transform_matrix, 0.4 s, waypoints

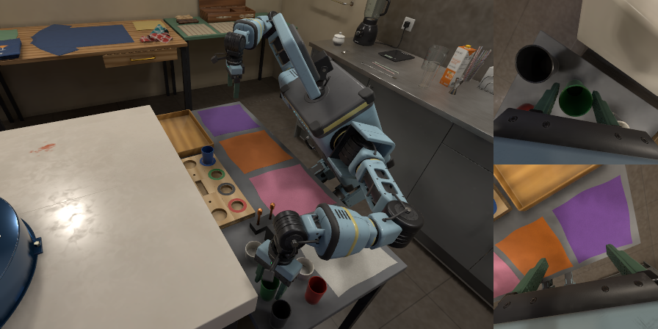R 419 -271 1007, 0 0 -100, 0 -100 0, 110. L 515 579 853, 17 12 -98, 55 -84 -1, 60. Base. Camera 726 918 1604, -25 -72 -65, -96 27 7
right matrix: 1.000 0.000 0.001 0.419 0.000 -1.000 0.000 -0.271 0.001 0.000 -1.000 1.007; gripper: 0.110
left matrix: 0.820 0.548 0.167 0.515 0.535 -0.837 0.119 0.579 0.204 -0.008 -0.979 0.853; gripper: 0.060
base: 0.000 0.000 0.000

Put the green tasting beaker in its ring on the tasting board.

right matrix: 1.000 0.001 0.000 0.419 0.001 -1.000 0.000 -0.271 0.000 0.000 -1.000 1.007
left matrix: 0.820 0.547 0.167 0.515 0.534 -0.837 0.119 0.579 0.205 -0.008 -0.979 0.854; gripper: 0.055
